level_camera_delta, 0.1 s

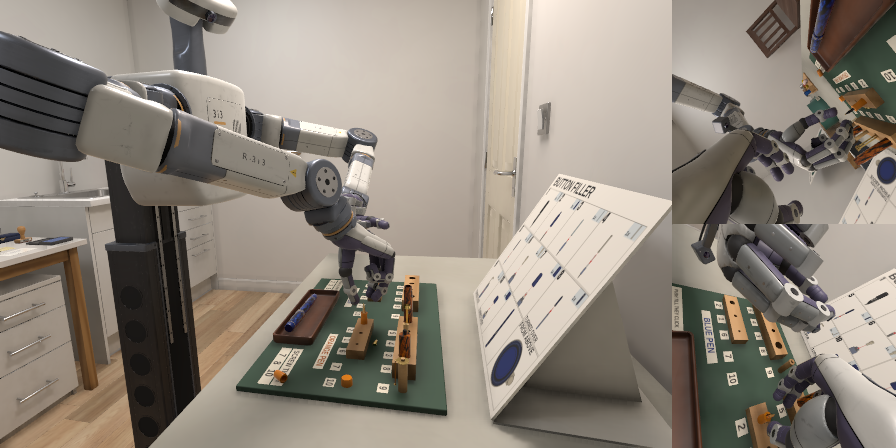R 42 243 630, 0 100 0, 85 0 53, 22, tips 15 28 124, 24 65 125, 6 65 125, -10 40 66, -22 39 59. L 67 140 708, 60 0 -80, 80 0 60, 30, tips 15 -24 124, 24 -69 126, 6 -69 125, -10 -40 66, -22 -39 60. Base. Camera 1121, -1 18 98, 100 3 0

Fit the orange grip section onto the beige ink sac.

R500505500500500500501t500500500i500500500m499500500r500500500l501500500 L500500500500500500501t500500500i500500500r500501500l500500500 B500500500
